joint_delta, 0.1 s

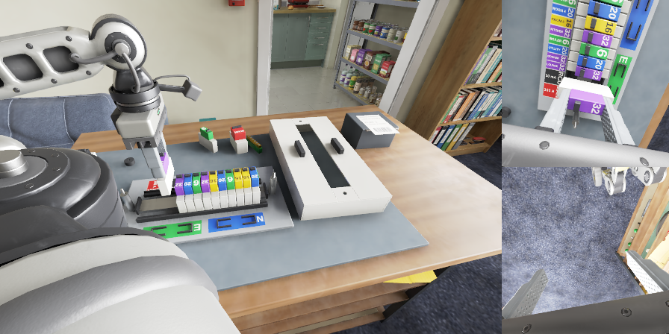R joints 10 121 17 112 -51 101 -152, 298 -358 300, 0 0 -100, 0 100 0, 110. L joints 81 124 -69 136 -77 96 -19, 186 432 140, 0 0 -100, -54 -84 0, 42. Torso joints 380. Base. Head 49 40. Camera 96 64 412, 51 58 -64, 75 -66 0

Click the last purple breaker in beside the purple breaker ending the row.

L481501436508453438503487 B500500500 E500500
